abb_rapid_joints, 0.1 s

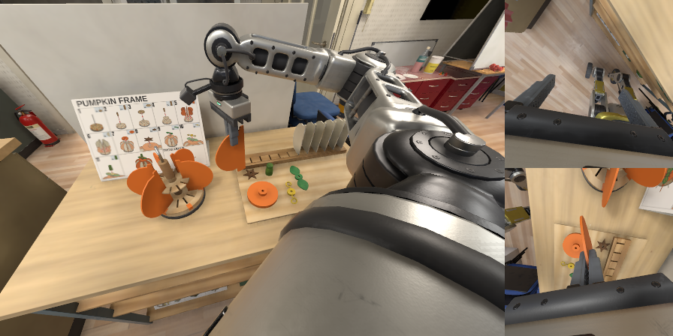R joints 89 69 -77 114 -85 102 -32, 386 -304 240, 0 -1 -100, 98 -21 0, 3. L joints 108 71 -79 135 -65 106 -112, 280 249 302, 0 0 -100, 0 -100 0, 110. Torso joints 453. Base. Head -48 45. Camera 95 -60 508, 47 -52 -71, -74 -67 0
T_ROB_R: MoveAbsJ [89.4,68.6,-77.0,114.4,-85.3,101.5,-32.0], vmax, fine, tool0;
T_ROB_R: g_MoveTo 3.2;
T_ROB_L: MoveAbsJ [107.9,71.0,-78.5,134.6,-65.2,105.6,-112.3], vmax, fine, tool0;
T_ROB_L: g_MoveTo 110.0;
Set_torso [453.0];
Set_base [0.0,0.0,0.0];
Set_head [-47.9,45.1];

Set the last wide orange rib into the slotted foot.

T_ROB_R: MoveAbsJ [91.0,63.4,-77.5,114.4,-84.3,102.0,-51.0], vmax, fine, tool0;
T_ROB_R: g_MoveTo 0.2;
T_ROB_L: MoveAbsJ [108.1,70.9,-78.4,134.5,-65.0,105.7,-112.3], vmax, fine, tool0;
Set_torso [451.6];
